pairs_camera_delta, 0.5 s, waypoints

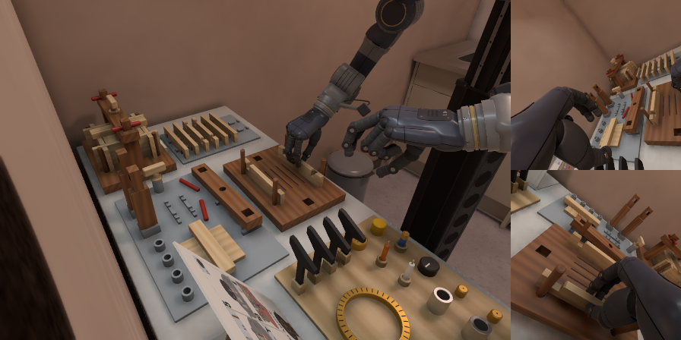R 119 -26 855, -12 84 52, -85 18 -49, 7, tips 14 35 125, 24 57 126, 6 58 125, -10 43 56, -22 42 51. L 184 -18 521, -43 59 68, 80 60 -2, 46, tips 15 -16 124, 24 -78 125, 6 -78 125, -10 -40 66, -22 -39 60. Base. Camera 549, 0 -81 -59

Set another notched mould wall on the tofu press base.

R: position x=-5 y=-18 z=-10 rotation rx=+0.1 ry=+0.1 rz=-0.1 grip=+10 thumb thumb_x=+0 thumb_y=-5 thumb_z=+0 index index_x=+0 index_y=+6 index_z=+0 middle middle_x=+0 middle_y=+6 middle_z=+0 ring ring_x=+0 ring_y=+0 ring_z=+0 little little_x=+0 little_y=+0 little_z=+0 | L: position x=+0 y=+0 z=+0 grip=-1 thumb thumb_x=+0 thumb_y=-1 thumb_z=+0 index index_x=+0 index_y=+0 index_z=+0 middle middle_x=+0 middle_y=+0 middle_z=+0 ring ring_x=+0 ring_y=+0 ring_z=-1 little little_x=+0 little_y=+0 little_z=+0 | base forward=+1 left=+0 turn_left=+0.0
